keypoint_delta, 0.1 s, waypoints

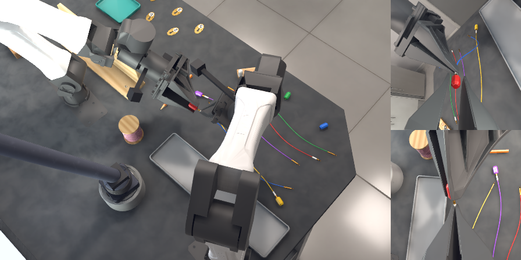R -66 925 513, -47 84 25, 47 -1 89, 2. L -94 920 528, 81 40 -42, -52 83 -22, 19. Camera 1073, -8 89 45, 100 9 0

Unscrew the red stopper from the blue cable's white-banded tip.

R500500500502500503498500495 L500501498495516507505480493
